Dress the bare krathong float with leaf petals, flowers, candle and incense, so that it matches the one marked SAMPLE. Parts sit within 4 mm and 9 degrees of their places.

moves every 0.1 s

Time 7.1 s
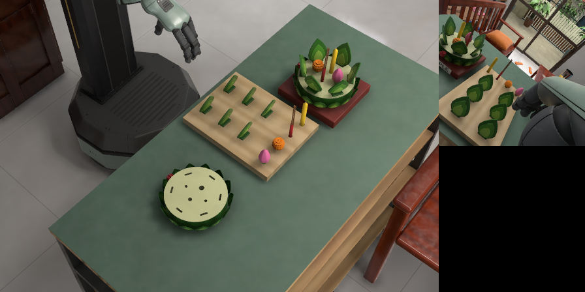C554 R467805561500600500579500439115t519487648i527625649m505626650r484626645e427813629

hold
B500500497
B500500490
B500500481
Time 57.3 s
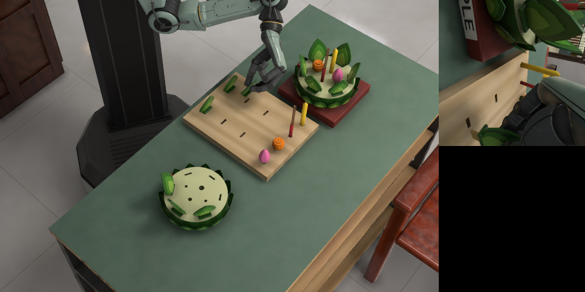C554 R522842552433554450571529436003t519542648i532563651m509565649r486549571e456821607

R500497497500499500500
R498493495500497500500r500501498
R495491489501493499500
R492491482501489499500
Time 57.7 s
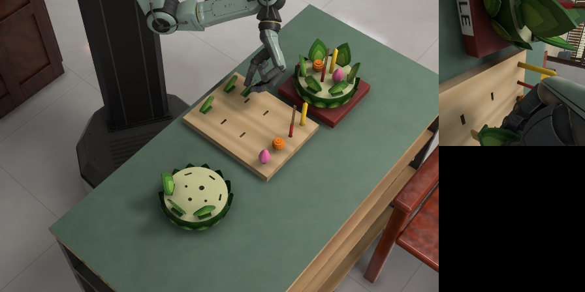C554 R521840549436555446575529440003t519542648i532563651m509565649r486550569e453821606

R490493476502486499500t504519494r500502499
R488496473502483498500
R487496472502482498500
R487496471501482498500
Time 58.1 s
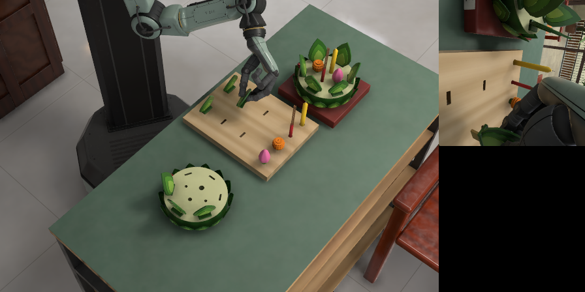C554 R517837537452558435587529461003t519542648i532563651m509565649r486552568e442824605

R487496471501481498500
R487497472501481498500
R487497472501482498500
R486497472500482498500
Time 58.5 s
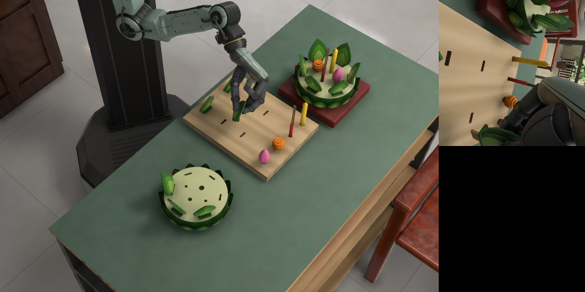C554 R512836524473561425596527488003t519542648i532563651m509565649r486552568e431826605

R486497472500482498500
R486498472501482498500
R486498471500482498500
R486499471500482498500
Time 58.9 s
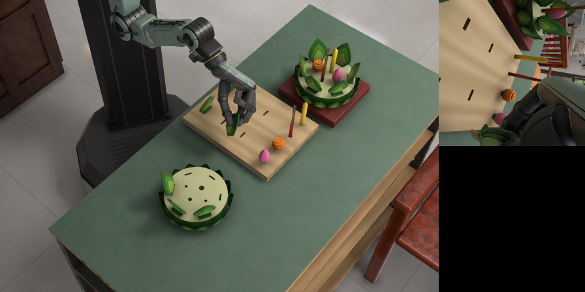C554 R507835512497562421596524515003t519542648i532563651m509565649r486552568e428826604

R486499472500482498500
R485499473500482497500
R485500473500482497500
R485500473500482497500
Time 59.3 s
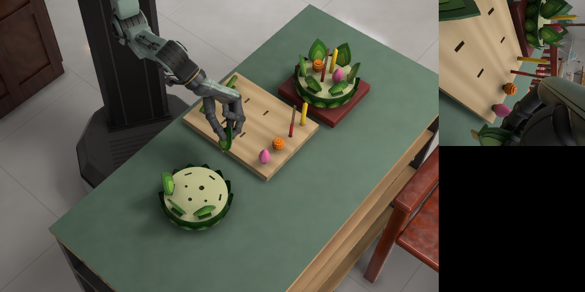C554 R502835500521561424589520541003t519542648i532563651m509565649r486552568e428825597

R485501473499482497500
R484501473499483498500
R484502475500484498500
R486504477500485498500
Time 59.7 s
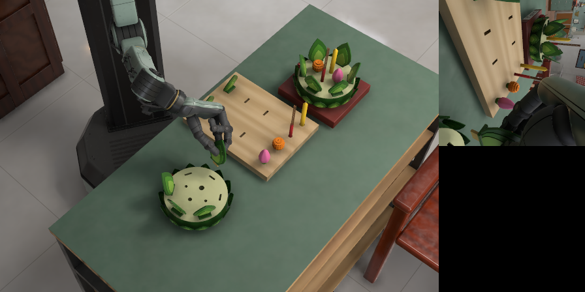C554 R496835489541559431577517561003t519542648i532563651m509565649r486552568e429823583

R489507482500489498500
R493509488500493499500
R497508495
R499506499500499500500
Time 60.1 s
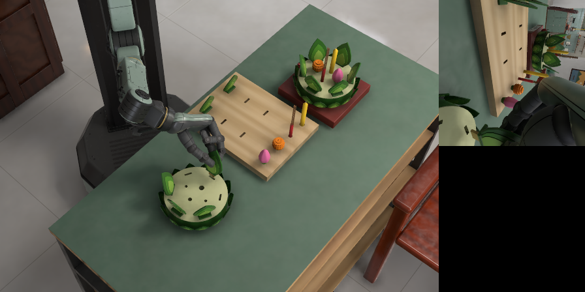C554 R493838483553558438568515572003t519542648i532563651m509565649r486552568e428820575

R500504500t505520494
hold
hold
hold
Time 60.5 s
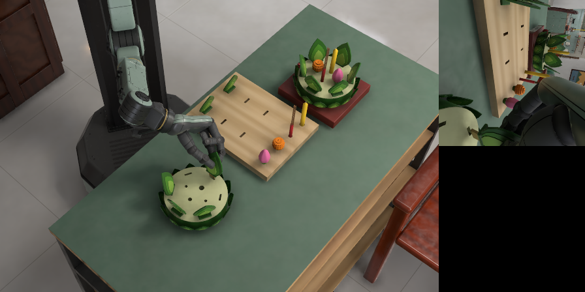C554 R493839483553558438567515572003t520542649i532563651m509565650r486552568e428820575

R500501501500500501500
R500503501499499502500
R500504501499499502500
R500505501
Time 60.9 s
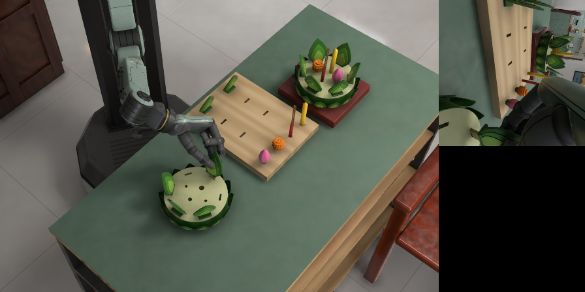C554 R493841483553558438566517573003t520542649i532563651m509565650r486552568e428820576

R500506500
R501507500
R500509500
R500511501i496488495
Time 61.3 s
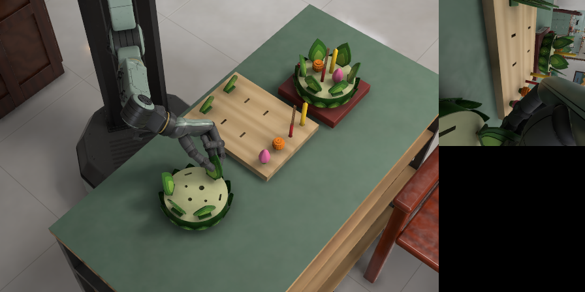C554 R493844483553558438566517573003t520542649i532563651m509565650r486552568e428820576

R500508501
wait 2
Rt502510497i498494498m499496498
Rt501500500i501500500m500499500
R500500500t500499500i500501500m500501500
hold
Rt501500500i499501500m500501500
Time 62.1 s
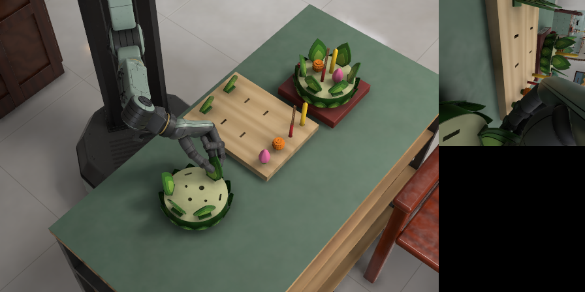C554 R493846483553558438566517573007t519540649i532565651m509567650r486552568e428821577

Rt501499500i500501500m500501500
Rt501496500i500505500m500506500r500500501
Rt500492500i500514501m500509500r500498505
Rt500490500i499514500m500511500r500497508
Rt500490500i499513499m499511500r500497508
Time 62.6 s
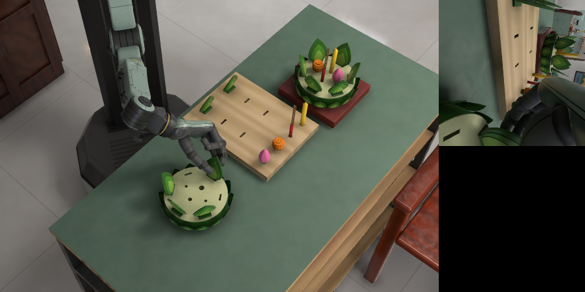C554 R493846483553559438566517573020t520534649i531574651m509574650r486551571e428821577

Ri500507499m499509500r500499506
Rt500498499r500500504
Rt500501500i500502500m500502500
hold
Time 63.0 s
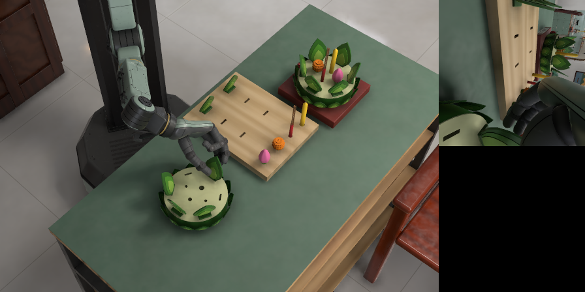C554 R493846483553558438566517573037t520527649i531583650m508584650r486549579e428821577

Rt500501500
hold
R498498502
R496495505
R494492509r500499501
